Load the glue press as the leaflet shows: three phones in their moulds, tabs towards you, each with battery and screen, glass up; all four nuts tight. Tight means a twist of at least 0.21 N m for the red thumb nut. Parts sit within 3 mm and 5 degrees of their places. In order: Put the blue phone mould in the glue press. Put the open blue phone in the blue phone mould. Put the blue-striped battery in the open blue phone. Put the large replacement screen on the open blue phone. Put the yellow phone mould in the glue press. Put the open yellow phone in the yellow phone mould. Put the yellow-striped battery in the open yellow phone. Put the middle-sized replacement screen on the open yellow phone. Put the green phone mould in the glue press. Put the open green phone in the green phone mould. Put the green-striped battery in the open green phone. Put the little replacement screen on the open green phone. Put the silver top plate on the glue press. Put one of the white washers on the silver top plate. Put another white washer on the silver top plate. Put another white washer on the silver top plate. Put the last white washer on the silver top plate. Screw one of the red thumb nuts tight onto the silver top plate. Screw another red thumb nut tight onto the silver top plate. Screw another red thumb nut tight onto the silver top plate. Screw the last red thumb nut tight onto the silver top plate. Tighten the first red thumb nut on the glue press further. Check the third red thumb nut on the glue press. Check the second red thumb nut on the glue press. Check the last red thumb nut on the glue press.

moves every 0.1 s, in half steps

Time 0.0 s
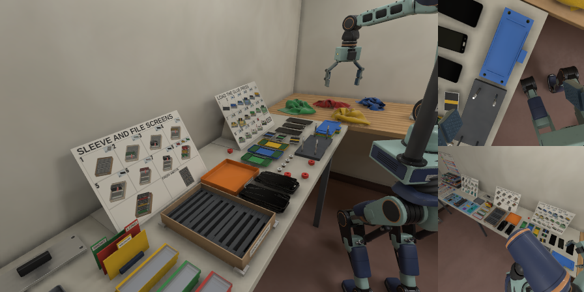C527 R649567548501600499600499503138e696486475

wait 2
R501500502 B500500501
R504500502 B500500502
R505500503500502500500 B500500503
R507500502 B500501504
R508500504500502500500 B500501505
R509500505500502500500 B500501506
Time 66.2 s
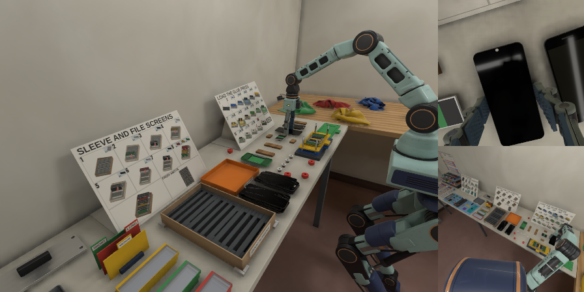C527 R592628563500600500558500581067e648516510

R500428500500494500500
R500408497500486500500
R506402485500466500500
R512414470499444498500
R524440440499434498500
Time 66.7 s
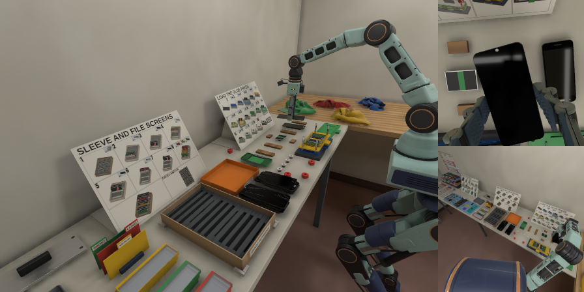C527 R593604560499600500535500594067e655507503

R533468413499432498500
R541486394502432499500
R543496387500432500500
R544502384499432498500
R542508391498432497500
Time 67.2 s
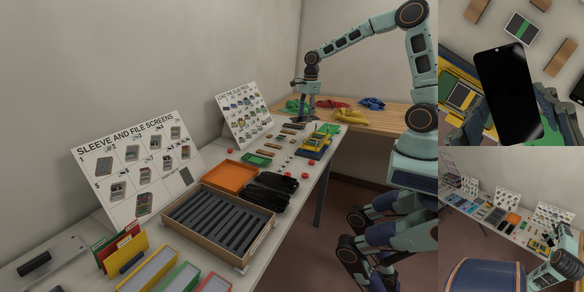C527 R604600532499600501470499596067e668492483

R537522405498432497500
R531538420499434498500
R521550446499442498500
R509554470499454498500
R503544488498470501500
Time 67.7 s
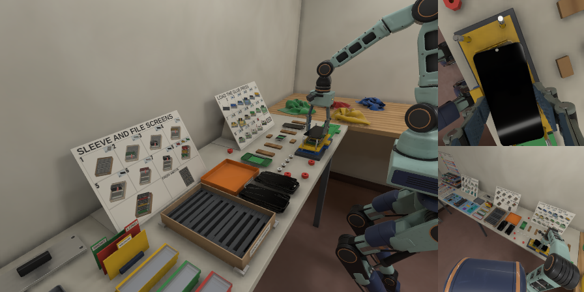C527 R611611513501600500423500564067e672490475

R502530496498482501500
R502514499500490500500
R500506500
hold
hold
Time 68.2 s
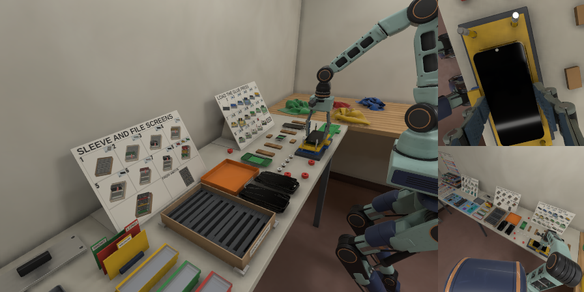C527 R611615512500600500418500557067e671490478

R501506502
R501510502
R500512500
R500508500
R500504500
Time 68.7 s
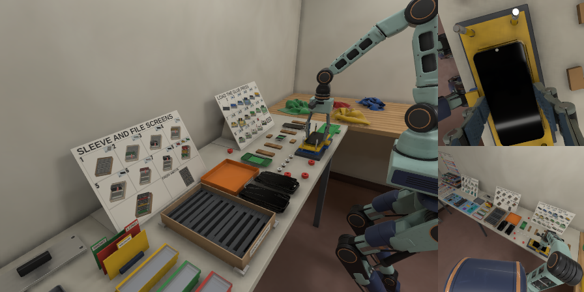C527 R611617513500600500418500557067e670491479

hold
hold
R500500500500500500514
R500500500500500500509
hold
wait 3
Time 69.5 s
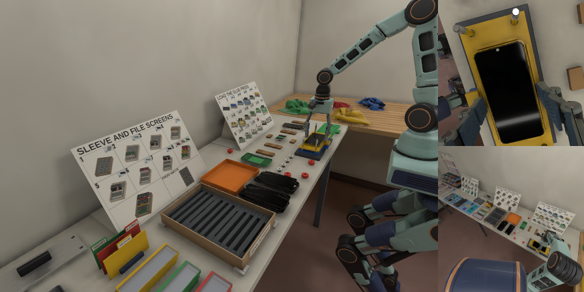C527 R611617513500600500418500557076e670491479

R509490511
R520480525
R537484550500502500500
R554494572500502500540e524502517
R568500586500502500540
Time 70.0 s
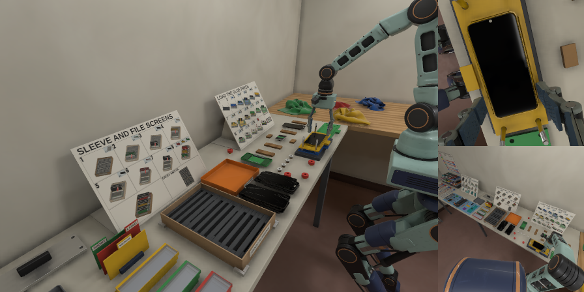C527 R619614523500600500418500558078e674491480

R573500593500502500540
R573500596502502499538
R573500596502502499500
R574500594
R572504591502502499500
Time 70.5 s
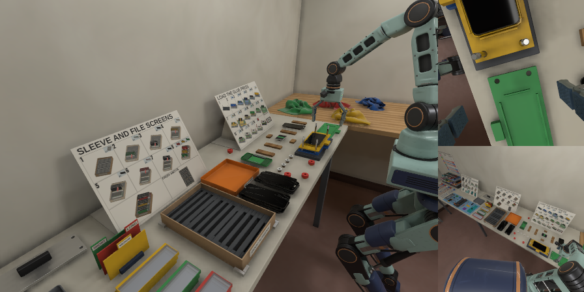C527 R639614548500600499419500559126e680494490

R563514580
R551526564502502499500
R530534538
R511534514
R500520500
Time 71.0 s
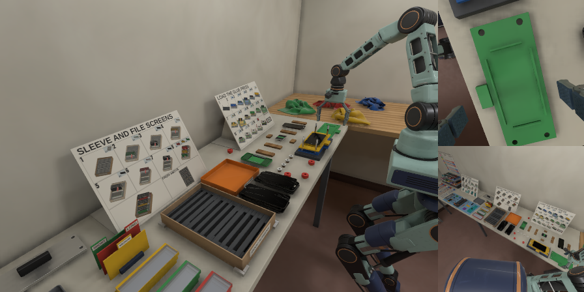C527 R651621562500600499420501560126e684499500

hold
hold
hold
R498516501
R500530500
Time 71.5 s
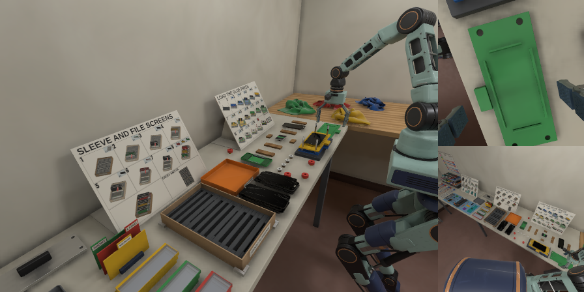C527 R650623562500600500420500560126e683500501

R500538500
R500536500
R500528500
R500518500
R500510500
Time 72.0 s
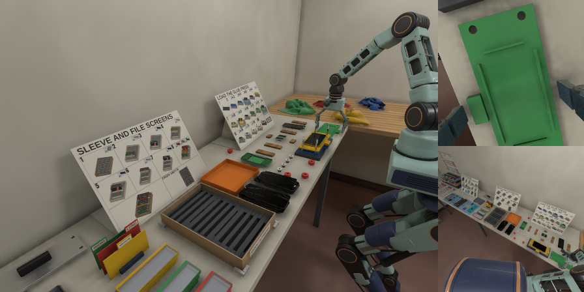C527 R651631562500600500420500560126e682503506

hold
hold
R502500499501500502476
hold
hold
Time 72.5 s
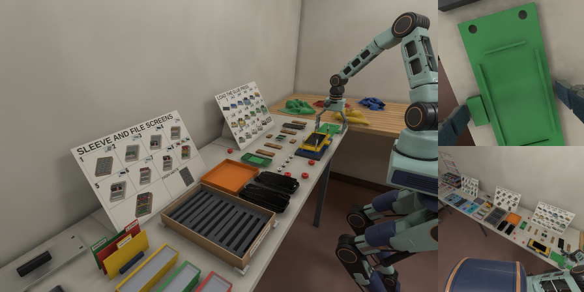C527 R651632562500600500420500560118e683503506

hold
hold
hold
hold
hold
R498484501
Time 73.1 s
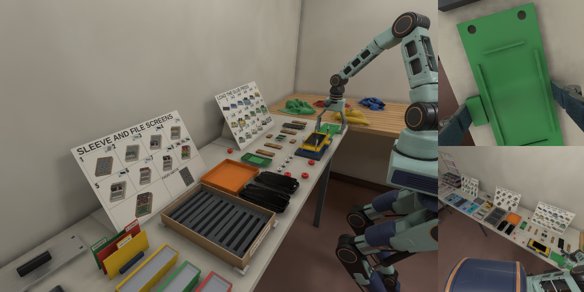C527 R651632562499600500420499560111e683503506

R498466501
R500440500
R499420496
R491404489
R477402477
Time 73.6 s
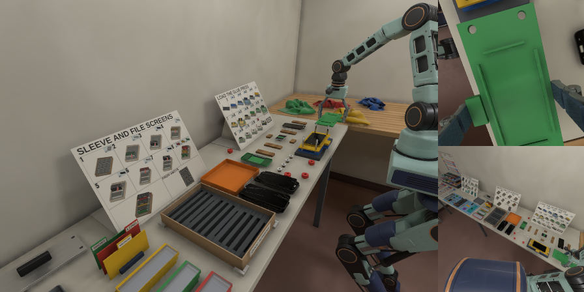C527 R649612561499600501420499560111e684496495

R453422453499498498500
R432454429
R421478419
R420490418498498501500
R420500418
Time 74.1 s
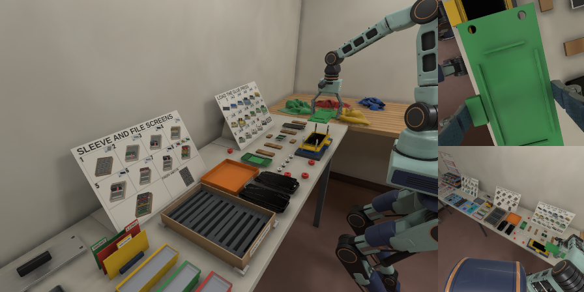C527 R630602541500600501419500559111e679490481

R425504421
R439504436
R453506453
R468510469498498501500
R482514481
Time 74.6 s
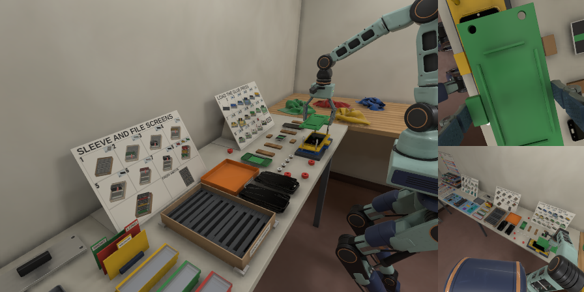C527 R616605527500600500419500558111e674490478

R494508492
hold
hold
R496502482
R494506464
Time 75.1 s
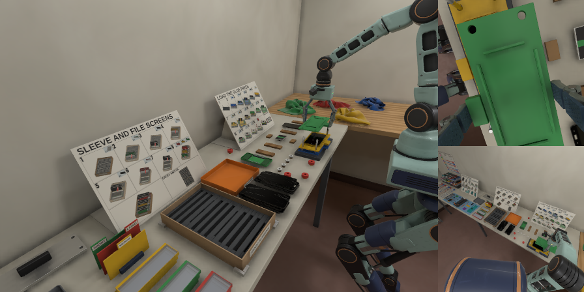C527 R615606524500600500419500558111e674490478

R491508446
R490508439
R492506448
R494504464
R498506481
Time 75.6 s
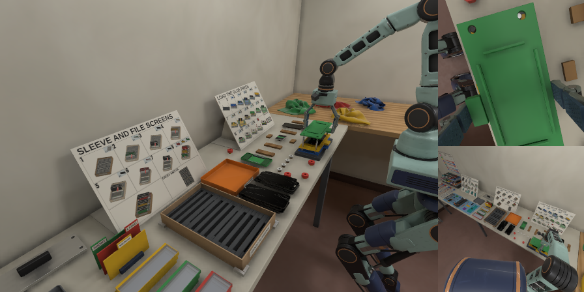C527 R613608511500600500419500558111e674488471

R501508494
R500510500
R500512500
R500514500
R500518500
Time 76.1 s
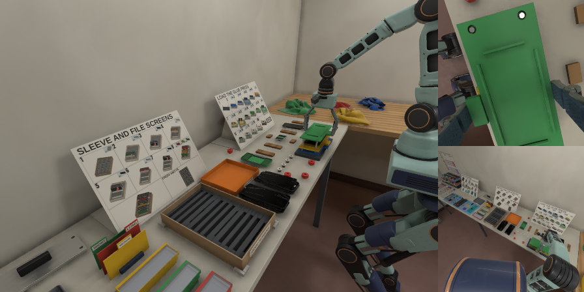C527 R613612511500600500419500558111e673489473

R500520500e499504518
R500518500501500502500
R502512499
R500504500
hold
hold
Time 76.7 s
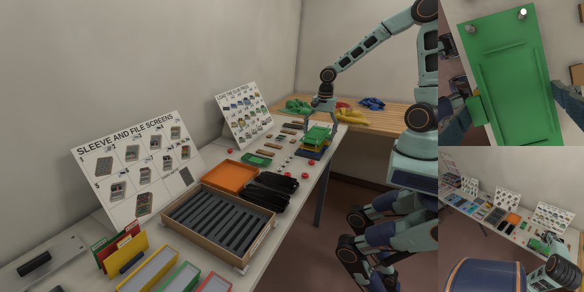C527 R613615511499600501419499558111e673490476

R500508500
R500518500
R500518500
R500512500
R502506499
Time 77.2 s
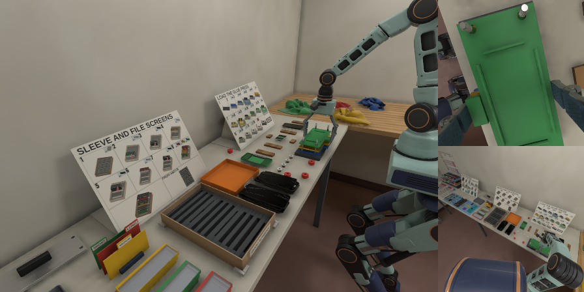C527 R613619511499600501419499558111e671490479

hold
hold
hold
R500500500500502500514
R500500500500502500511
hold
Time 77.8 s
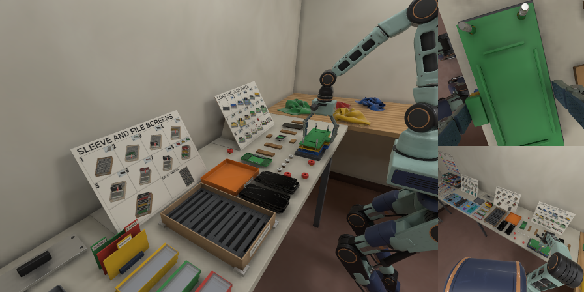C527 R614619511499600501419499559121e671491479

hold
hold
hold
hold
hold
